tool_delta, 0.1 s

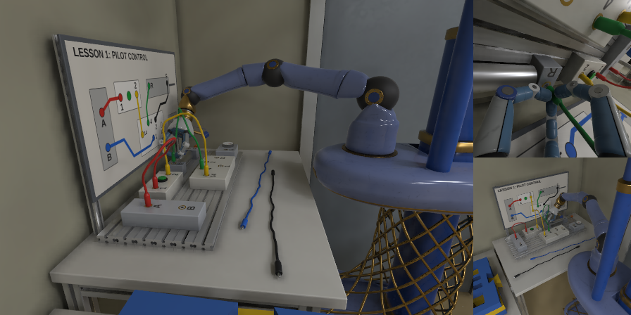R -223 297 879, -19 78 -60, -23 -63 -75, 9, tips 0 -9 129, 13 6 132, -13 6 132. Base. Camera 378, 0 32 95, 100 1 0

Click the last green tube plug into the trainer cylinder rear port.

R500499501501500500491t500502499i489496492m511495492 B500500500
